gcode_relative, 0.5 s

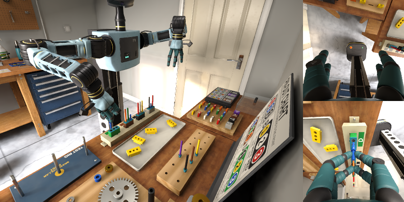R 328 -436 121, 8 40 -91, -98 19 0, 2, tips 19 -9 131, 19 9 131, -19 6 126, -19 -5 125. L 407 68 262, 0 0 -100, 0 -100 0, 112, tips 19 66 131, 19 -66 131, -19 -66 131, -19 66 131. Base. Camera 738 -850 482, -42 78 -46, 88 48 2

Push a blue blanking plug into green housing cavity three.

T1 G91 G1 X-0.3 Y-0.1 Z-2.3 A-0.2 B-0.2 C0.0 S0.4
